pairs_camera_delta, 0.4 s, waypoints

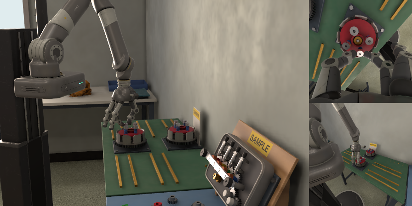R -142 89 1766, 1 98 21, -80 14 -59, 19, tips 0 -23 175, 30 95 176, 0 19 177, -30 94 177. Base. Camera 594, -1 -98 -22

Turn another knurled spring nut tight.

position x=+0 y=-14 z=-3 rotation rx=+0.0 ry=-5.9 rz=-1.3 grip=+3 thumb thumb_x=+0 thumb_y=-1 thumb_z=+0 index index_x=+0 index_y=+9 index_z=-4 middle middle_x=+0 middle_y=+3 middle_z=+0 ring ring_x=+0 ring_y=+9 ring_z=-4 | base forward=+0 left=+0 turn_left=+0.0
